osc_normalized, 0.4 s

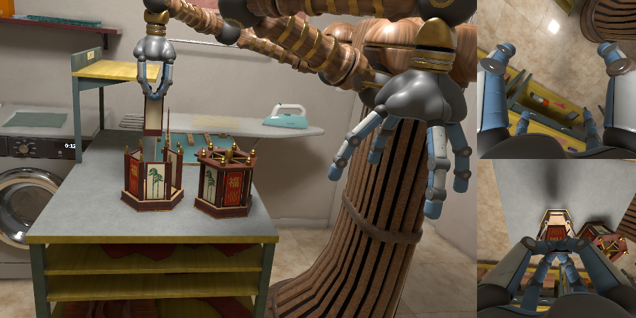R 731 66 329, -1 4 -100, -86 50 2, 5, tips 0 -12 177, 11 -1 176, -1 12 177, -13 1 177. L 202 656 340, 0 0 -100, 0 -100 0, 195, tips 0 110 179, 110 0 179, 0 -110 179, -110 0 179. Base. Camera 511 1218 544, -6 -94 -33, -99 2 10

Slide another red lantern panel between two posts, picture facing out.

[0.000, -0.008, -0.125, -0.003, 0.016, -0.014, 1.00, 0.000, 0.006, 0.005, 0.000, 0.000, -0.006, 0.006, 0.000, 0.000, 0.006, -0.007, -0.006, 0.000, 0.000, 0.000, 0.000, 0.000, 0.000, -1.00, 0.000, 0.000, 0.000, 0.000, 0.000, 0.000, 0.000, 0.000, 0.000, 0.000, 0.000, 0.000, 0.000, 0.000, 0.000]
